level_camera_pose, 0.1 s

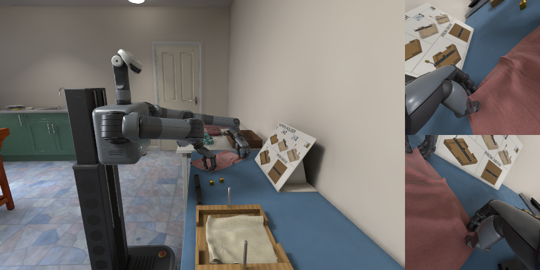R 40 485 1097, 1 100 0, 90 -1 -43, 16, tips 17 29 123, 25 61 125, 6 63 125, -14 61 121. L 268 485 1287, 2 100 0, -54 1 84, 19, tips 16 -28 123, 25 -65 124, 6 -63 125, -14 -61 121. Base. Camera 502, 0 25 97, 100 0 0
R510621524501600500590499457016t500500500i500500500m500500500r500500500 L567621572502600500446501584019t500500500i500500500m500500500r500500500 B500500500

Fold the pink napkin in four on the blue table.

R509623524501600499590499457009t500502501i499493500m500494500r501494500 L567623573501600499446501584013t500498500i500504500m500505500r501506500
